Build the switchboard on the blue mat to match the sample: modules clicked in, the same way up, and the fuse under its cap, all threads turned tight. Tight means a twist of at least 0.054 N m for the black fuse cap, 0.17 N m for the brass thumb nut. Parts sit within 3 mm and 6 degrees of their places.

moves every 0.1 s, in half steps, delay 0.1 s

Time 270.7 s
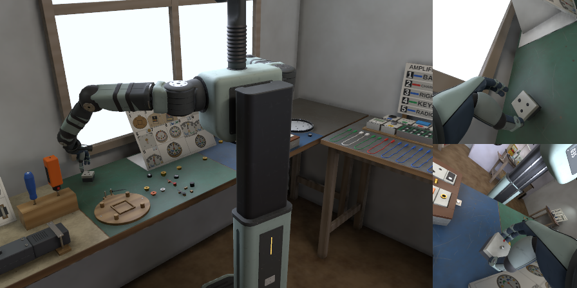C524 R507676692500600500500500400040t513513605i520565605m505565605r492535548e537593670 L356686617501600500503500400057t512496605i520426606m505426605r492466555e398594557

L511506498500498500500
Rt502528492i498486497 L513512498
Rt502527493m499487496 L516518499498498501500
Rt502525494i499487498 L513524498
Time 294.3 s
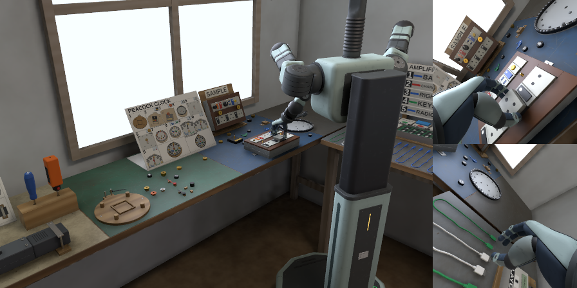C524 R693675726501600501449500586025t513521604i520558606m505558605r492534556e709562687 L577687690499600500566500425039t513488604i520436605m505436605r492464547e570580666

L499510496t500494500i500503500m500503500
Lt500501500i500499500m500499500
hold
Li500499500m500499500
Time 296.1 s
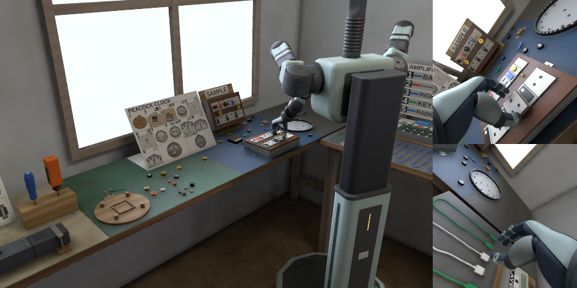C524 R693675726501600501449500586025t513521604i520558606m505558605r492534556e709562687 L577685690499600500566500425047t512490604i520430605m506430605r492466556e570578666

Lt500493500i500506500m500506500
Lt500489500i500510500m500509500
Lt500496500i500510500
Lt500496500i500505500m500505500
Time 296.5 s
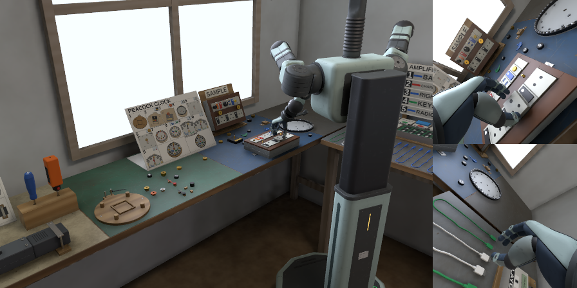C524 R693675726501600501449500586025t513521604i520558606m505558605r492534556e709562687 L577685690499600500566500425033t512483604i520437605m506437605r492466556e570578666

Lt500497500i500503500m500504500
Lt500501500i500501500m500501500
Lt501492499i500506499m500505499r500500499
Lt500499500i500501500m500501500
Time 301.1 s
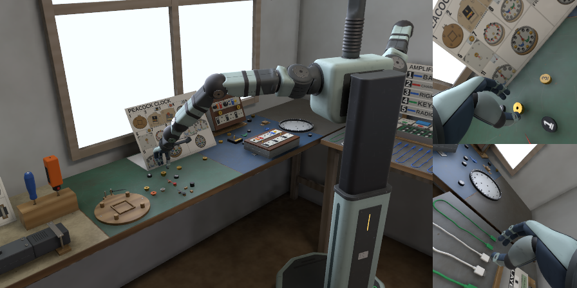C524 R693675726501600501449500586025t513521604i520558606m505558605r492534556e709562687 L441691623501600500568499427037t512486604i520436605m505436605r492466556e502593582

hold
hold
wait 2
L504496499
hold
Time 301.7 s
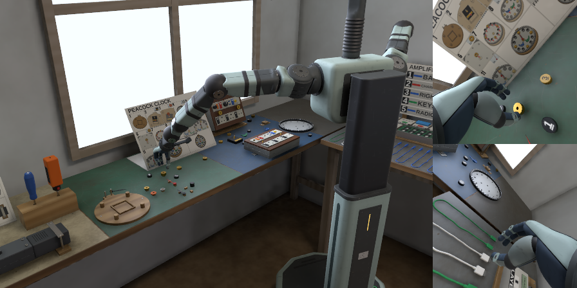C524 R693675726501600501449500586025t513521604i520558606m505558605r492534556e709562687 L441690624500600500568500427037t512486604i520436605m505436605r492466556e502593582

hold
hold
L501502497
L498508494
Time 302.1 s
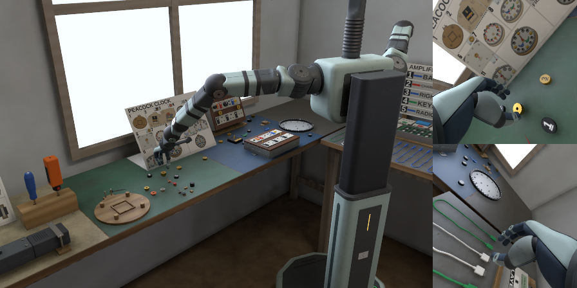C524 R693675726501600501449500586025t513521604i520558606m505558605r492534556e709562687 L441691624500600500568500427037t512486604i520436605m505436605r492466556e501593582

L495516493499500503500
L495522493
L499526496
L502526499
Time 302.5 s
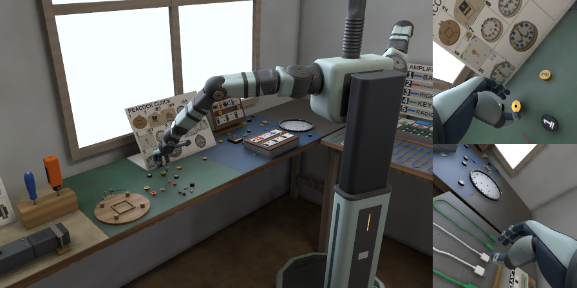C524 R693675726501600501449500586025t513521604i520558606m505558605r492534556e709562687 L440695622499600500568500427037t512486604i520436605m505436605r492466556e501597586

L502522499
L503516501
L504508499
hold
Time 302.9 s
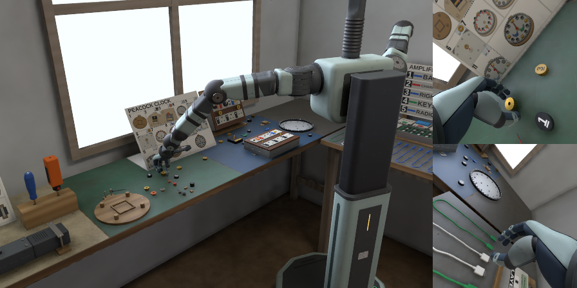C524 R693675726501600501449500586025t513521604i520558606m505558605r492534556e709562687 L440699623499600500568500427037t512486604i520436605m505436605r492466556e501600589

hold
L501498497t500499500i500502500m500501500
Lt500495500i500505500m500505500
Lt500492500i500508500m500508500
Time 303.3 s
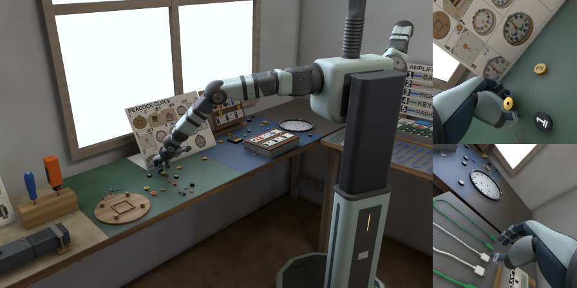C524 R693675726501600501449500586025t513521604i520558606m505558605r492534556e709562687 L440699623499600500568500427031t512483604i520439605m505439605r492466556e501601589

Lt500489500i500510500m500510500
Lt500496500i500505500m500505500
Lt500497500i500504500m500504500
Lt501495499i500503499m500503499r500500499
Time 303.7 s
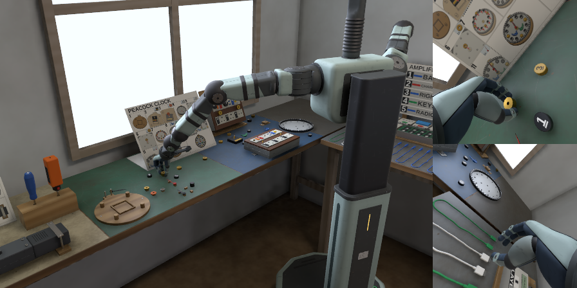C524 R693675726501600501449500586025t513521604i520558606m505558605r492534556e709562687 L440699623499600500568500427020t512478604i520445606m505445605r492466556e501601589

Lt502481494i499509497m500509496r500500498
Lt504470487i498515494m500514493r500500497
Lt504468485i497516494m499515493
L502496499i497517493m499516493r500500498
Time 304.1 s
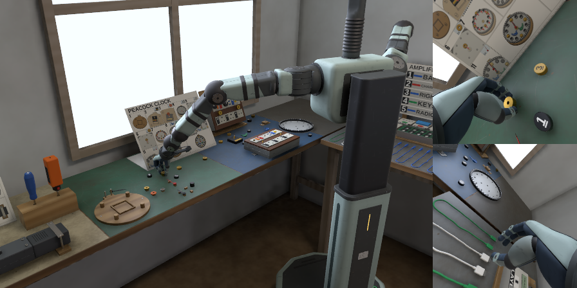C524 R693675726501600501449500586025t513521604i520558606m505558605r492534556e709562687 L440700622499600500568500427015t513474604i520447605m505447604r492466553e501601589

L502486499r500500498
L502476499t503471487i498517494m500514494r500500498
L500464500t503474489i497515495m500513494r500500498e501474470
L501456497t502478491i497512496m500511495r500500498e502478450
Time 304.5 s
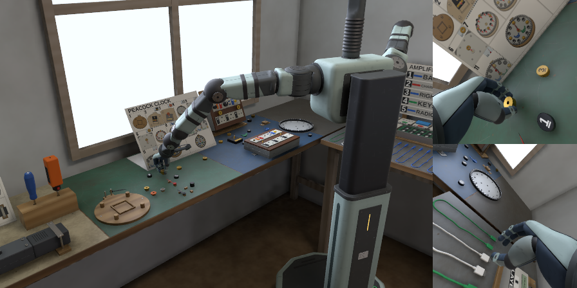C524 R693675726501600501449500586025t513521604i520558606m505558605r492534556e709562687 L439695623499600500568501427014t513474604i521448605m505447605r492466551e501597585

L499452496t501485495i497508497m500508497r500500498e509490436
L501452497500498500500t501491497i498506498m500505498r500500498e518516424
L504446502t501492498i499505498m500504498r500499498e524538425
L508442502500502500500e521540442
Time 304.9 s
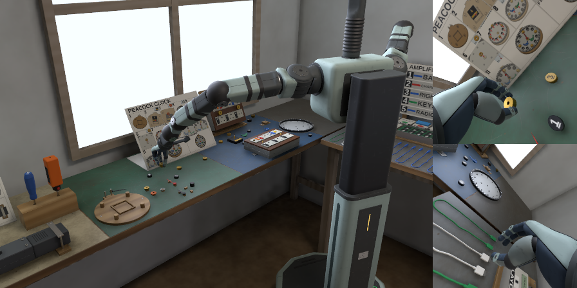C524 R693675726501600501449500586025t513521604i520558606m505558605r492534556e709562687 L439685622499600500569501428016t513476604i520447605m505447605r492466548e505600570

L507444500t501487496i499507498m500506498
L505454497t502479493i498510497m499509497r500499499
L502468499t503472488i497514495m499512494
L502486499t504470487i497516494m499514493
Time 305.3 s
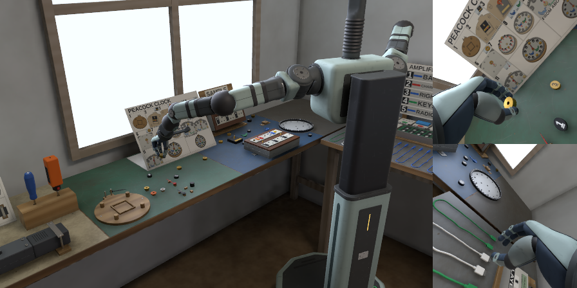C524 R693675726501600501449500586025t513521604i520558606m505558605r492534556e709562687 L440676623499600500568501426015t513475604i520447605m505447605r492465547e507603564

Lt503472488m500513494
Lt503473488r499499500
Lt502476490i497514495m501512495
L513496501499492498500t501479492i498512496m500510496
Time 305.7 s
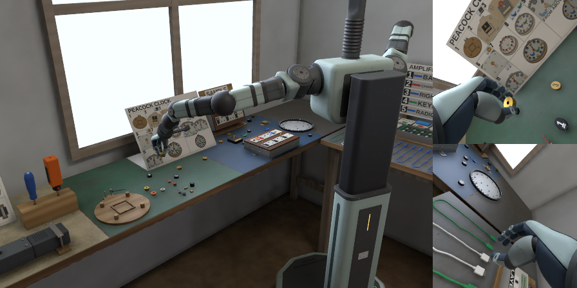C524 R693675726501600501449500586025t513521604i520558606m505558605r492534556e709562687 L440676623499600500568500427015t513475604i520447605m505447605r491464547e507603564

L532496504499478498500t501481493i498511496m500509496
L564496509500456500500t501483494i498510496m500508496
L597494513500432500500t501485495i498509497m500507497
L605490515500426500500t500487496e516530484
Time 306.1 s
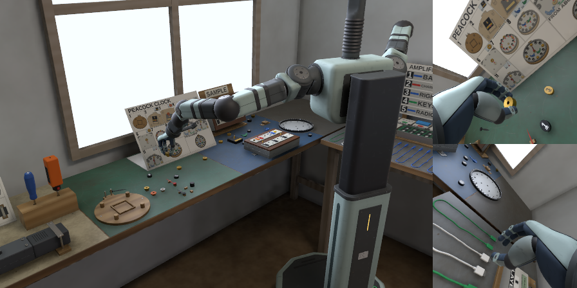C524 R693675726501600501449500586025t513521604i520558606m505558605r492534556e709562687 L452676624501600499587499451015t513475604i520446605m505447605r491464547e512608558

L585492514501438502500t501483494i498510497m500508497
L567498512500452500500t501481493i498511496m500509496
L559502508500456500500t502480493i498512496
L557498509500458500500t502478492i498513496m500511496
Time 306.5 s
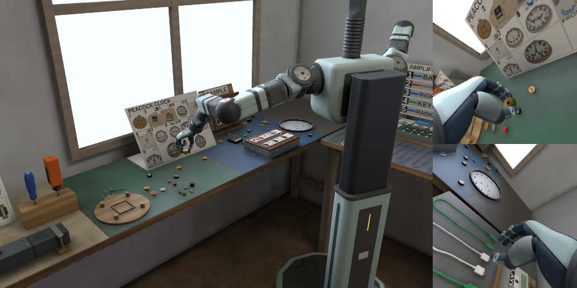C524 R693675726501600501449500586025t513521604i520558606m505558605r492534556e709562687 L468675627500600500599500488015t513475604i520447605m505447605r491464547e509607562

L557498509500458500500t502477491m500511495
L553496502500458500500e460372629
L550494499499458498500t502479492m499510496
L553494502499458498500t502480493i498511496m499509496
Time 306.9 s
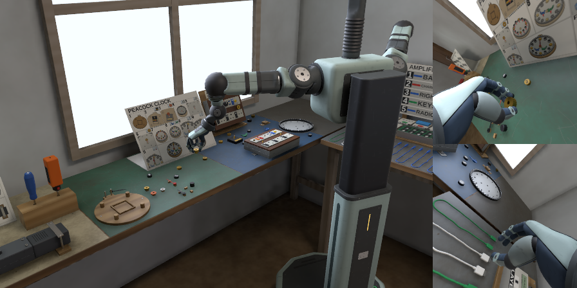C524 R693675726501600501449500586025t513521604i520558606m505558605r492534556e709562687 L480675629499600500598501521015t513475604i520447605m505447605r491464547e501585586

L556500507502458499500t502482494m499508497
L567500509502452499500t501484495i498509497m500507497e520464627
L586500511502440499500e540460650
L601498516500430500500t501485495e557460650
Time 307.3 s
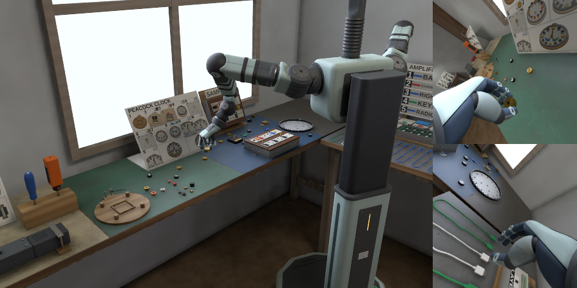C524 R693675726501600501449500586025t513521604i520558606m505558605r492534556e709562687 L496675632500600500583500556016t512476604i520447605m505447605r491464547e505576614

L615498525500432500500i498508497e575466640
L621496538500444500500t502484495e586470625
L617498557499464498500t502482494i498510497m499508497e585484606
L606498580501484497500t503479493i498511497m499509496
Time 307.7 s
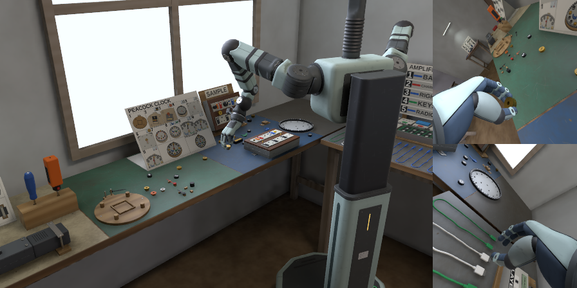C524 R693676726501600501449500586025t513521604i520558606m505558605r492534556e709562687 L517675640498600499560501580016t512475604i520447605m505447605r491464547e522570640

L598500596t503479492i498512496
L593500603e596506575
L590502606t502481493e604508569
L590504606i498512496
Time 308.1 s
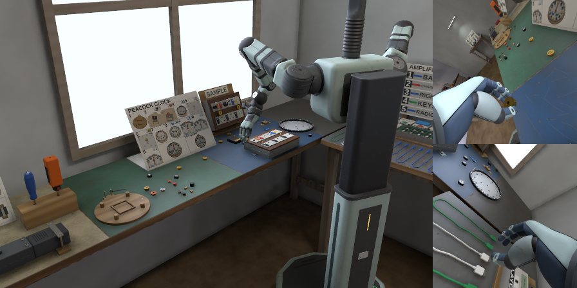C524 R693675726501600501449500586025t513521604i520558606m505558605r492534556e709562687 L537675661499600500558501581015t513475604i520446605m504447605r491464547e542572656

L587512598t501484495i499510497m501508497
L579522589t501487496i499509497m501506497
L560526570t501485495m500507497
L539522546t501484495i498510497
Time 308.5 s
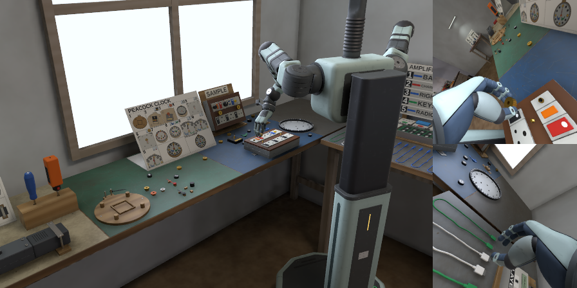C524 R693676726501600501449500586025t513521604i520558606m505558605r492534556e709562687 L554679681500600499558501581016t513475604i520447605m505447605r491464547e562581665

L518512522502500499500
L503504505t501482494m500508497
Lt501487496i498508497m501506498
Lt501488497m501505498
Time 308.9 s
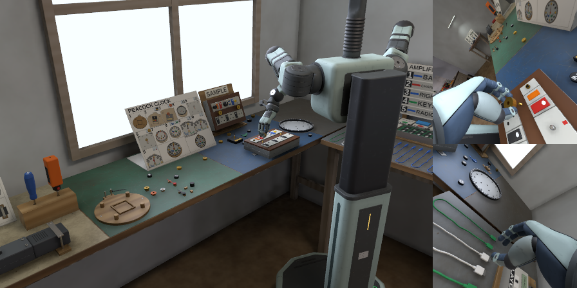C524 R693675726501600501449500586025t513521604i520558606m505558605r492534556e709562687 L557681684500600500558500581016t512475604i520447605m505447605r491464547e565583666

L501498497m500505498
Lt501487496
L498498497t501485496m500506498
L495500496t502484495m500506497
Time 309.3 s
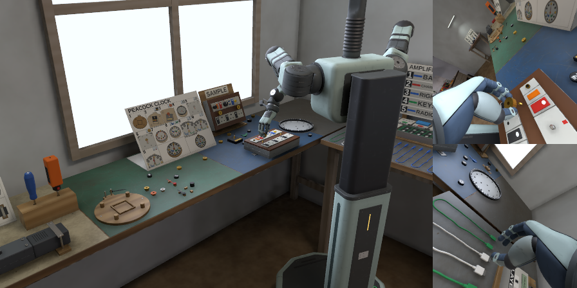C524 R693676726501600501449500586025t513521604i520558606m505558605r492534556e709562687 L557681684500600500558500581016t512476604i520447605m505447605r491464547e565583666

Lt502483494i499509497m500507497
hold
Lt502482494
L499498496t503481494i498510497m499508497
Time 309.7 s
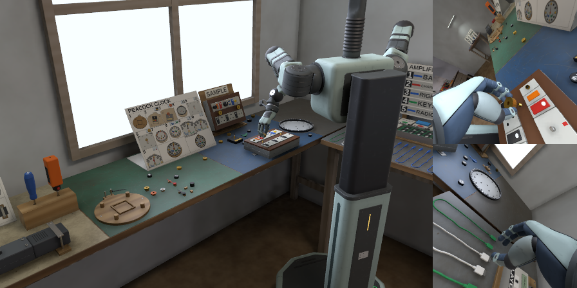C524 R693675726501600501449500586025t513521604i520558606m505558605r492534556e709562687 L556681684500600500558500581015t512475604i520447605m505447605r491464547e565583666

L499500496t503480493i498511496m499509496
L495508496
L494514495
L495516496t502483494i498510497m500508497
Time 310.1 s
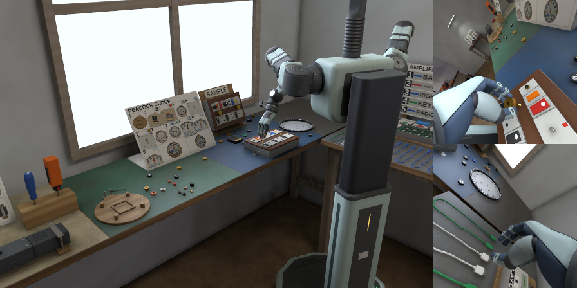C524 R693675726501600501449500586025t513521604i520558606m505558605r492534556e709562687 L556682683500600500558500581015t512475604i521447605m504448605r491464547e565585666

L496512498t502485496i498508498m501506498
L498506497
Lt502486495i498509497
Lt502487496i498508497
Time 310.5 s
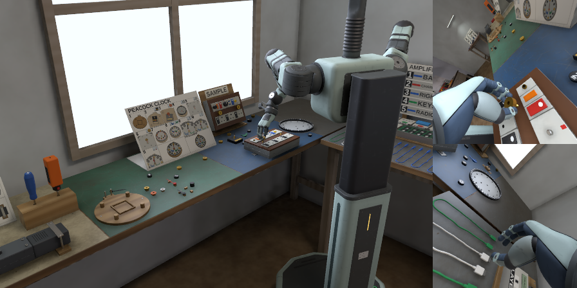C524 R693676726501600501449500586025t513521604i520558606m505558605r492534556e709562687 L556684683500600500558500581016t512475604i520447606m506447605r491464547e565586666

Lt502488496m500505497
Lt502486496m499506498
L499502498t502483494i499509497m499507497
L499504498t502479493i499511497m499508497
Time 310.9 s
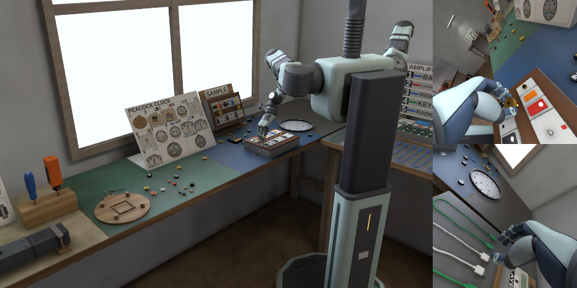C524 R693675726501600501449500586025t513521604i520558606m505558605r492534556e709562687 L556685683500600500558500581016t513476604i520447605m505448605r491464547e565586667

L501506497t502479492i499512496m500509496
L499508496t502479492
L499506496t502480493
L498504497500512500500t502483494i497511496m500508497
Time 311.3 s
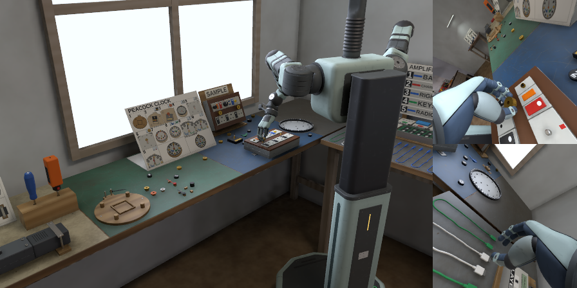C524 R693675726501600501449500586025t513521604i520558606m505558605r492534556e709562687 L556686683500600500558500581015t513475604i521447605m505447605r491464547e565588667

L499500498500540500500t501486495i497509497m500506497
L501500497502572499500
L501502497502598499500t501486496m500505498
L499500496500610500500t501484495m500506498
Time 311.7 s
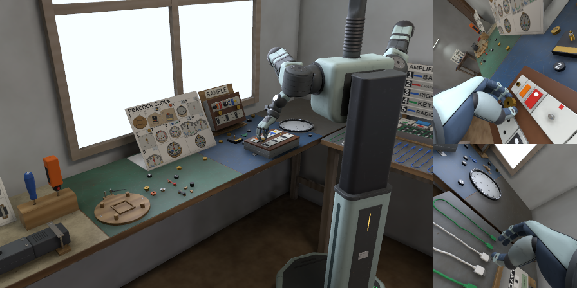C524 R693675726501600501449500586025t513521604i520558606m505558605r492534556e709562687 L556686683500600500589500546016t513475604i519447605m505448604r491464547e569582666

L499500496500616500500t502478492i499513496m500509497e504470495
L499502496501616497500t502475490i498514495m500510496e474482494
L498502497501616497500t502475489i498515494m500511495e461486493
L498500497502612499500t502476491i497514495
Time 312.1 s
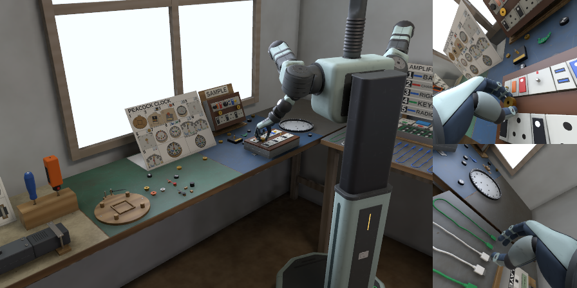C524 R693675726501600501449500586025t513521604i520558606m505558605r492534556e709562687 L556686683500600500593500463015t513475604i520447605m505448605r491464547e566576665

L499500496500598500500t502477491m500510496
L499502496500586500500t501478491i498513495m500509496
L499502496499580498500t501480493i498513496m500508497
L499500496501574497500t501482493i499512496
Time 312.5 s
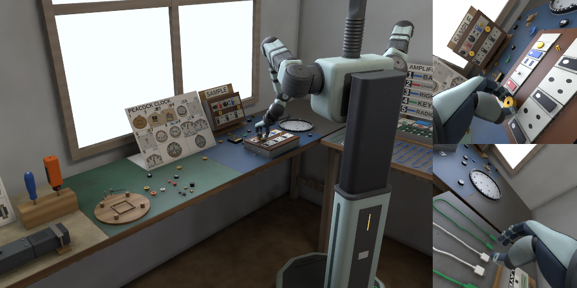C524 R693676726501600501449500586025t513521604i520558606m505558605r492534556e709562687 L556686683499600499550500413015t513475604i520446605m505447605r491464547e556571662

L498500494501568497500t501483494i498512496
L499500496499568498500i498512496m499508497
L499500496499572498500t501484495
L498500497502578499500
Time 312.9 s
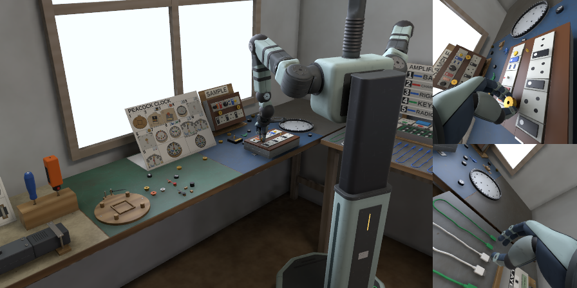C524 R693676726501600501449500586025t513521604i520558606m505558605r492534556e709562687 L556686683499600499501499400015t513475604i520446605m505447605r491464547e544570657

L498500497502584499500
L498500497501598497500
L498500497499612498500i498511496
L498500497499620498500
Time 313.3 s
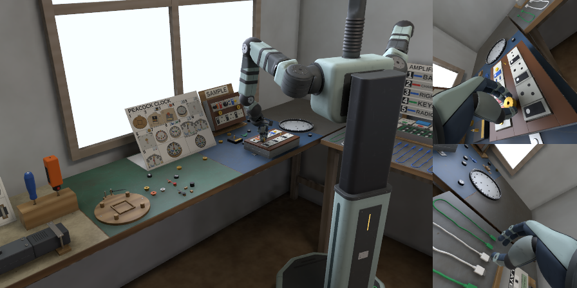C524 R693675726501600501449499586025t513521604i520558606m505558605r492534556e709562687 L556687683500600500437500423015t513475604i520446605m504448605r491464547e539573655

L498500497499620498500
L498500497500618500500t501482494
L498500497500618500500t501481493i499512496
L498500497500618500500m501508496
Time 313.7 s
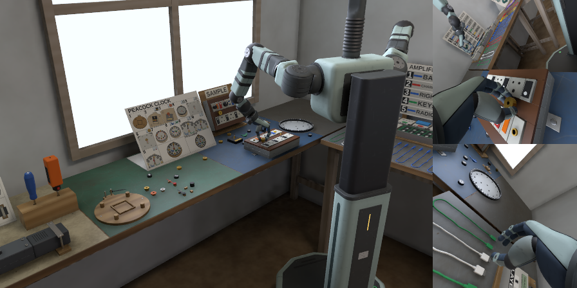C524 R693675726501600501449500586025t513521604i520558606m505558605r492534556e709562687 L556687683500600500400500499015t513475604i520446605m504448605r491464547e544581660

L498500497499616498500t501480493
L498500497500616500500t501481493
L498498497500614500500
L499498496500606500500
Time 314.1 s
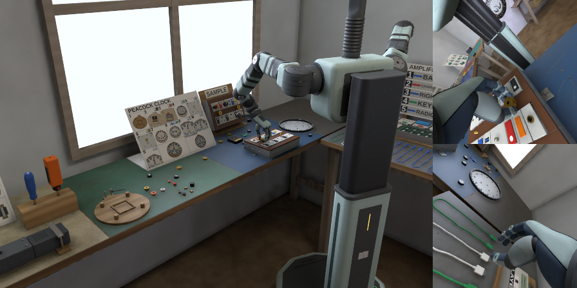C524 R693676726501600501449500586025t513521604i520558606m505558605r492534556e709562687 L556687684500600500435500576015t512475604i521447605m506447605r491464547e555590665

L499498496500588500500
L498498497500552500500t502484495i497511497m499508497
Lt502483494
hold
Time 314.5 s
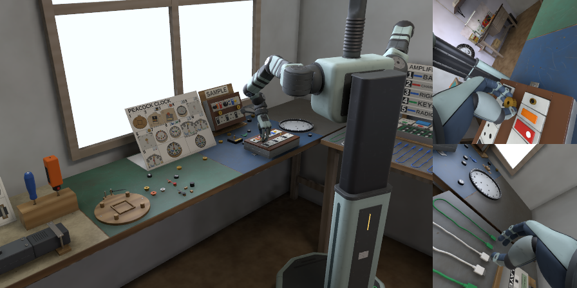C524 R693676726501600501449500586025t513521604i520558606m505558605r492534556e709562687 L556687684500600500471500596015t512475604i520446606m505447605r491464547e565593667

Lt502484495i498511496
Lt501487496i499509497m500506498
Lt501496499i500503499m500502499
Lt501500500i500499500m500499500
L499500496500500500500t500501500
Li499499500m500499500
Lt500501500
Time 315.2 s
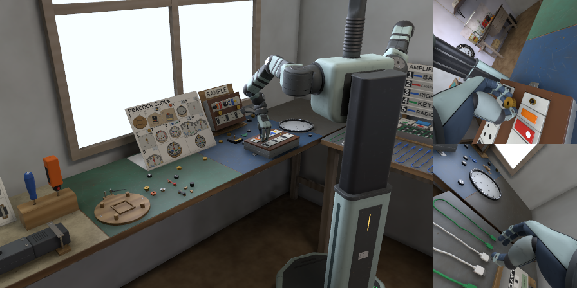C524 R693675726501600501449500586025t513521604i520558606m505558605r492534556e709562687 L555687684500600500471500596020t512477604i520444606m505445605r491464547e565593667

Lt500503500i500497500m500497500
Lt500507500i500493500m500493500r500501502
Lt501506500i500494500r501502505
Lt501503500m501496500r501502505
Lr500501505
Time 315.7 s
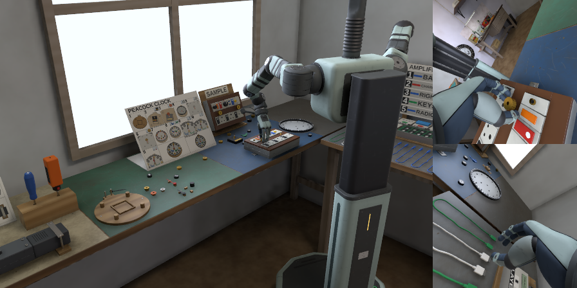C524 R693675726501600501449500586025t513521604i520558606m505558605r492534556e709562687 L555687684500600500471500596032t512483604i520438606m505438605r492466551e565593667

Lr500501504
L498498497500494500500
L498498497500468500500
L498498497500438500500
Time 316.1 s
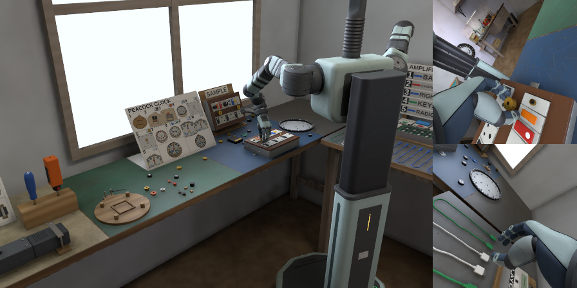C524 R693676726500600501449500586025t513521604i520558606m505558605r492534556e709562687 L556687684500600500462500593032t513483604i520438606m506438605r492466555e562593666

L497498495500410500500
L498500494501392502500
L499498496501384502500
L502498496502384499500
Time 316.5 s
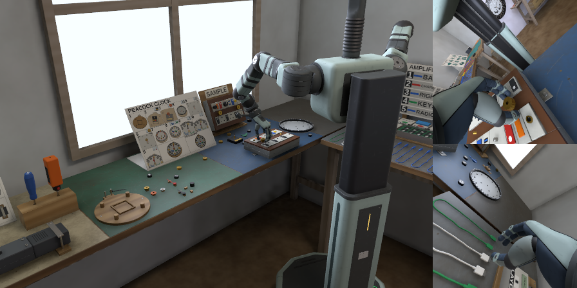C524 R693675726501600501449500586025t513521604i520558606m505558605r492534556e709562687 L555687683499600500409499542032t513483604i520438606m506438605r492467555e549586663

L502498496502384499500
L501498497500382500500
L499498498500382500500
L498498497500384500500
